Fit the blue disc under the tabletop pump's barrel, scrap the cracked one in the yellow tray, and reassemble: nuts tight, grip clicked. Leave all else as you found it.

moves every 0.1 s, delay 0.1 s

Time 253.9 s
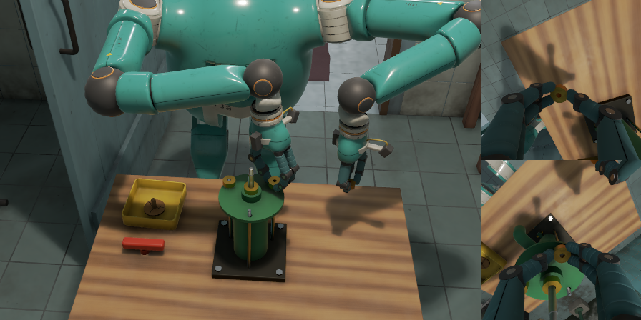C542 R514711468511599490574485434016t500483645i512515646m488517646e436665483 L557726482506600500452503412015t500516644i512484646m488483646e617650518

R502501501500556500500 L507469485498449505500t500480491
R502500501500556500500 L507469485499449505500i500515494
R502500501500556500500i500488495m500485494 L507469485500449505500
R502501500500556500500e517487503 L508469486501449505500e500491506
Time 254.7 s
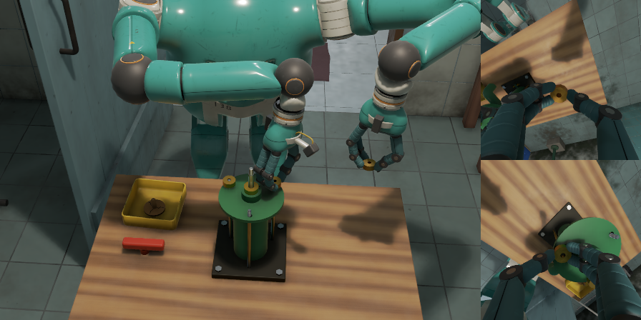C542 R515711468488599490423484439015t500484644i512516646m488517646e449659485 L563698469492600497589506455015t500516644i512484646m488483646e619642525

R501500500500555500500t500517493 L506475489504460505500
R500500500500556500500e505499501 L504480491503468504500
R500500500500555500500 L503485493502476503500
R500500500500555500500 L502492497502486501500
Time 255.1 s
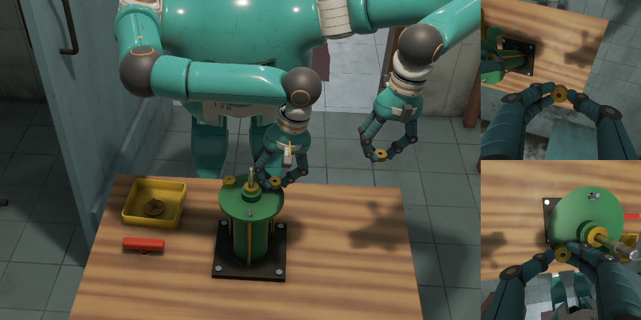C542 R515711467485599502402485514015t500484644i512516646m488516646e453656486 L566687464486599496598514513015t500516644i512484646m488483646e618639525

R500500500501556500500
R500500501501556500500t500516493i500487495m500485494
R499500501500556499500
R499500501500555499500e483494499
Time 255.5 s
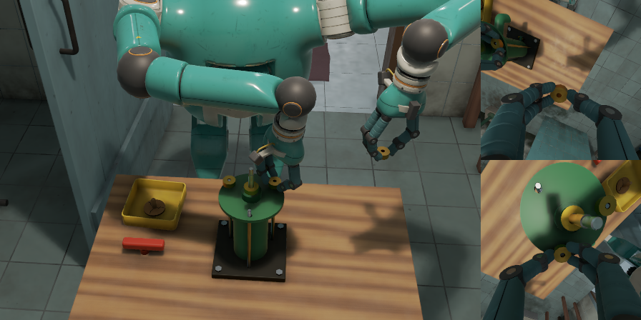C542 R515711467491599513444484581015t500483644i512516646m488516646e451656485 L566685463486599496596515525015t500516644i512484646m488483646e618639525

R499500501501555500500
R500500502501555500500
R500500502500552500500
R500500502500533499500
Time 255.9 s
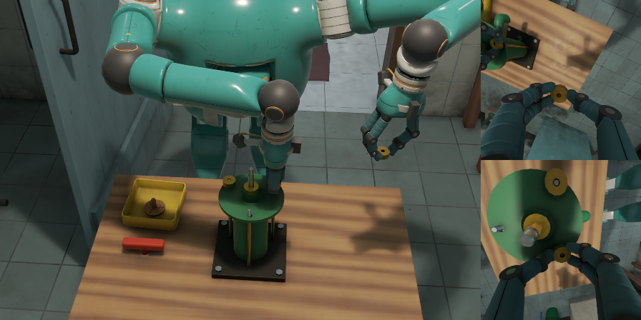C542 R514711467503599515520485597015t500483644i512515646m488516646e444653485 L566685463486599496596515525015t500516644i512484646m488483646e618639525

hold
hold
R502500501501500500500
hold
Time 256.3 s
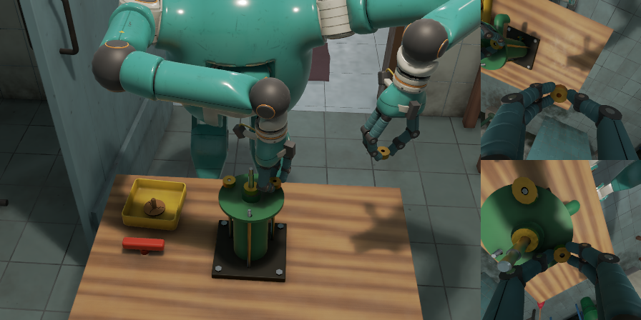C542 R514711467507599513548485587015t500483644i512515646m488516646e440652485 L566685463486599496596514525015t500516644i512484646m488483646e618639525

hold
R501499500500499499500t500512495i500491497m500490496
Rt500504499i500497499m500496499
R500498500t500499500i500501500m500501500
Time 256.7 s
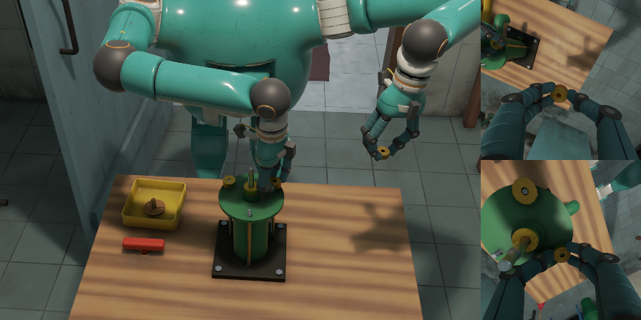C542 R514711467507599513548485587016t500483645i512515646m488516646e441652485 L566685463486599496596514525015t500516644i512484646m488483646e618639525

R500498500500499499500t500498500i500502500m500502500
R501498500500497500500t500497500i500503500m500503500
R501499499500491500500t500497500i500504500m500504500
R501499499500471500500t500496500i500506500m500505500
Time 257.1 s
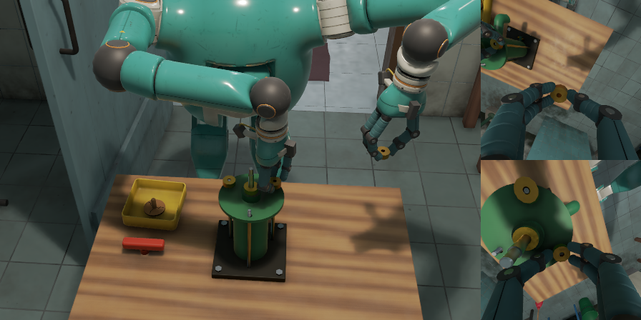C542 R514710467507599514545485588022t500479645i512518646m488519646e441652485 L566685463486599496596514525015t500516644i512484646m488483646e618639525

R501500500501451500500
R502500500501442500500
R503500500501440500500
R502499501501440500500t500499500
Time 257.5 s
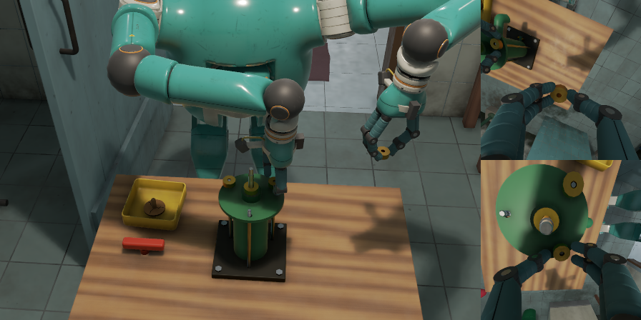C542 R515710467498599516488484598030t500476645i512523646m488523647e447655485 L566685463486599496596514525015t500516644i512484646m488483646e618639525

R502498502501440501500
R502498502501440502500
R502498502501439503500e512490504
R501498502501439503500e507485505
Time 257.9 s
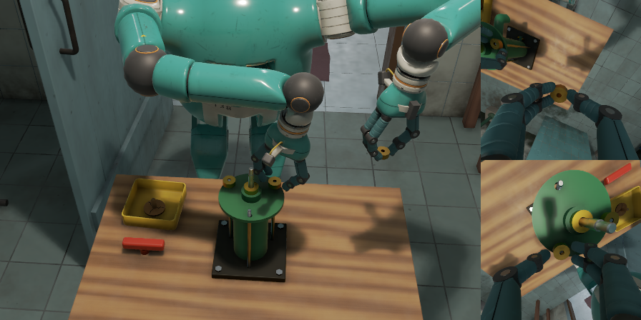C542 R515709467483598508412481543031t500475645i512524646m488524647e455655486 L566685463486599496596514525015t500516644i512484646m488483646e618639525

R500498503501440502500
R499499503501440501500
R498500502500440500500
R498501502500440499500
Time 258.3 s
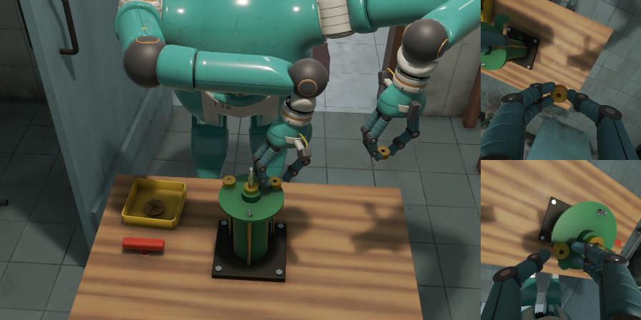C542 R515709468480598491412478458031t500475645i512524646m488524647e455651487 L566685463486599496596514525015t500516644i512484646m488483646e618638525

R498502502502440499500e476500497
R498502501503440499500
R497502500503439499500
R497502500503439500500
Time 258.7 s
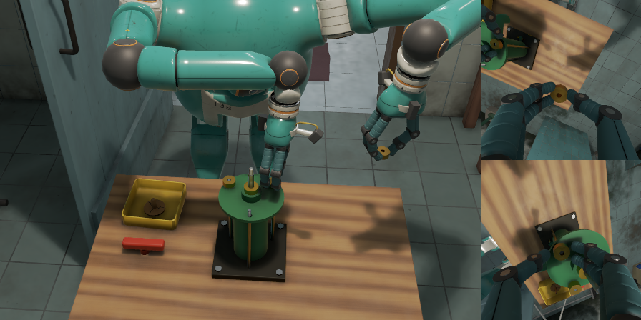C542 R515709468495598481477481405031t500475645i512524646m488524647e445652486 L566685463486599496596515525015t500516644i512484646m488483646e618639525

R498502499503440500500
R498502499502440501500
R498501498502443501500
R499500499501464500500
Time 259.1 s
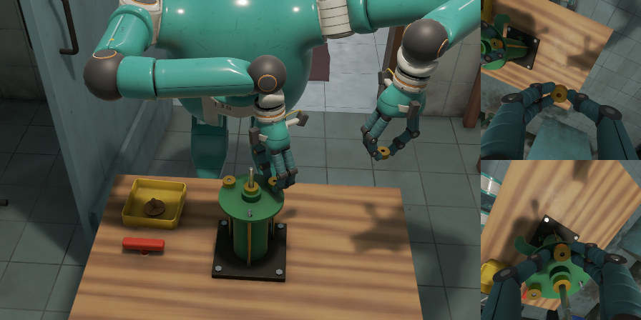C542 R514710468509599487560484421031t500475645i512524646m488524647e436657485 L566685463486599496596515525015t500516644i512484646m488483646e618639525

hold
R500500500500498500500
hold
hold
R500501500t500503500i500497500m500496500
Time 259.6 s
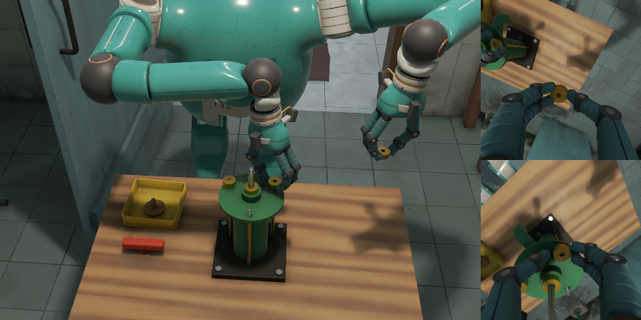C542 R514710468512599490575484436031t500475645i512524646m488524647e434659484 L566685463486599496596515525015t500516644i512484646m488483646e618639525

Rt500504500i500496500m500495500
R500501500500501500500i500496500m500495500 Lt500482492i500515493m500517493
R500501500500502500500t500504500i500496500m500495500
R500502501500503500500t500504500i500496500
R500502501500508500500t500499500i500501500m500499500 Lt500480491i500515494
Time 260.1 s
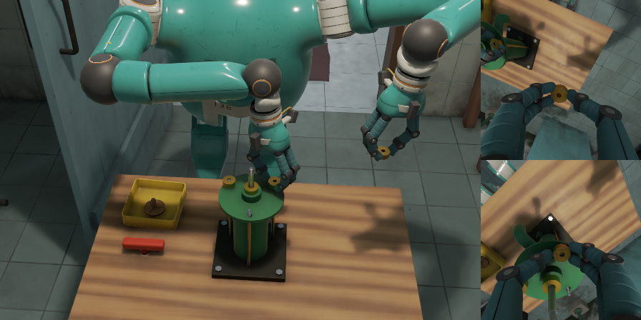C542 R514710468512599490574484435022t500479645i512520646m488518647e434659484 L566685463486599496596514525015t500516644i512484645m488483645e618639525

R501501501500527500500t500512495i500490496m500490496
R502500501500548501500t500525488i500480492m500479491
R502500501500558501500t500531483i500475489m500474488
R503499501500560500500
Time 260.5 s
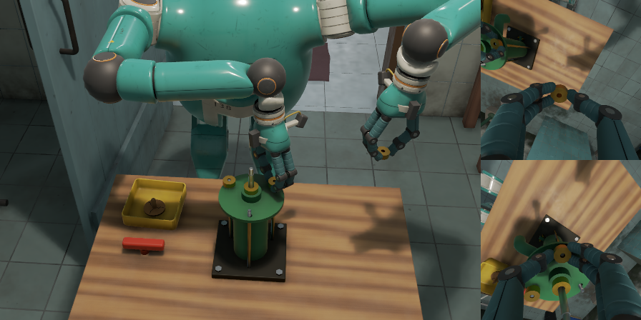C542 R514711468509599487553485417018t500482644i512518646m488517646e437657484 L566685463486599496596514525015t500516645i512485645m488483645e618639525

R502499500499561500500
R502499500499561500500t500527486i500477490m500476489
R502499499499561500500t500526487i500478491m500477490
R502499499500561500500
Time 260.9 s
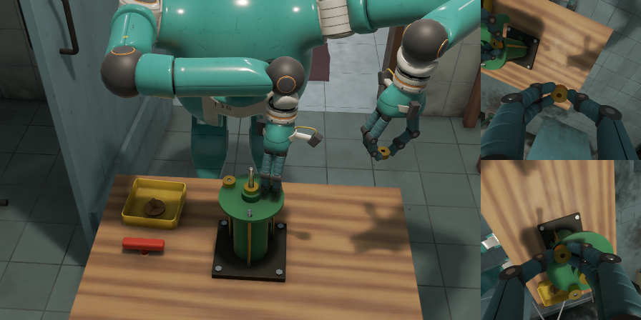C542 R515711468493599486460485410015t500484644i512517645m488515646e445655485 L566685463486599496596514525015t500516645i512485645m488483645e618638525

R502499498500560500500t500525487i500479491m500478490
R501499498499560500500t500524488
R501499498499560500500t500523489i500480492m500479491
R500499498500561500500
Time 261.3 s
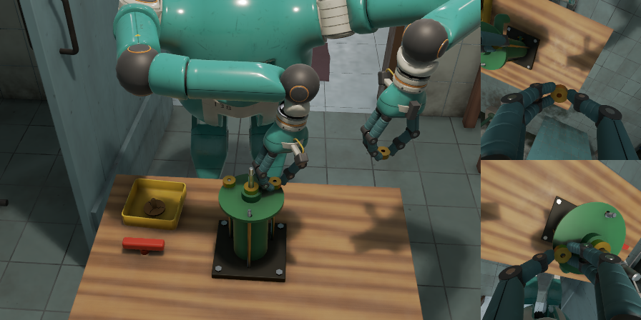C542 R515711467485599496404485475015t500484644i512517646m488516646e452655486 L566685463486599496596514525015t500516645i512485645m488483645e618638525

R500499498500561500500i500481492m500480491
R499499498500560500500t500522489
R499499499500560500500
R499499499500560501500
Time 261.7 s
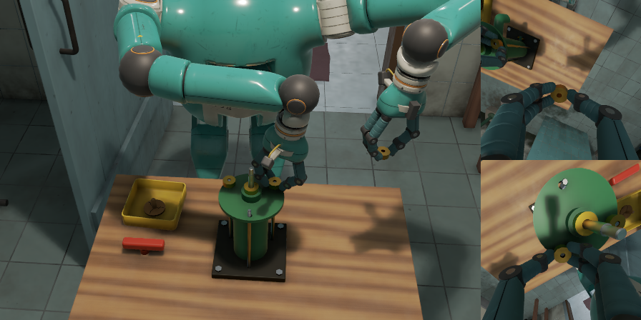C542 R515711467488599510421485559015t500484644i512517646m488516646e452655486 L566685463486599496596514525015t500516645i512485645m488483645e618638525

R498499499500560501500t500521490i500482493m500481492
R498499500500561501500
R498499500500561500500e479491500
R498499501500556500500
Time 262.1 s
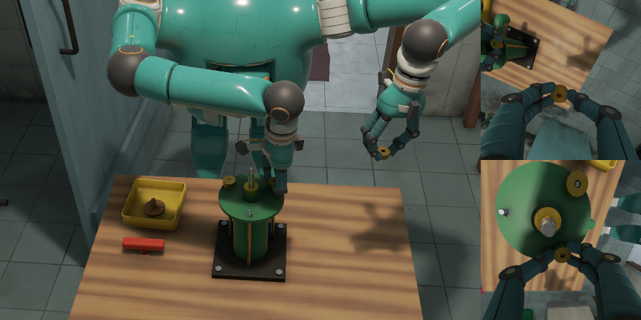C542 R514711466499599515496485599016t500483644i512517646m488515646e446655485 L566685463486599496596515525015t500516645i512485645m488483645e618639525

R499499501500536500500
L500500500
Rm500482492
R500499500500500500500
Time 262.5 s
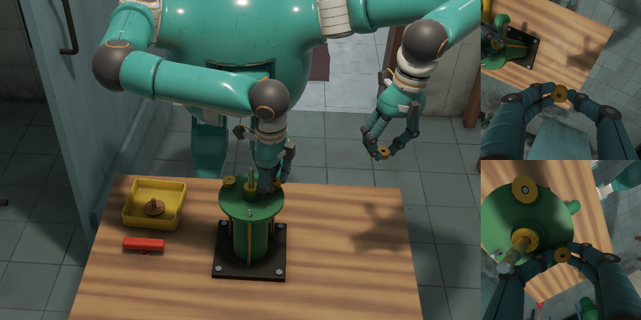C542 R514711467508599513547485587016t500483644i512517646m488515646e440652485 L566685463486599496596515525015t500516645i512485645m488483645e618638525

hold
Rt500516494i500487495m500486495
Rt500505498i500495498m500495498
R500498500t500499500i500501500m500501500
R499497500t500498500i500502500m500502500
R499497500500499500500t500498500i500503500m500503500
R500498500500497500500t500497500i500503500m500503500
R500500500500491500500m500503500
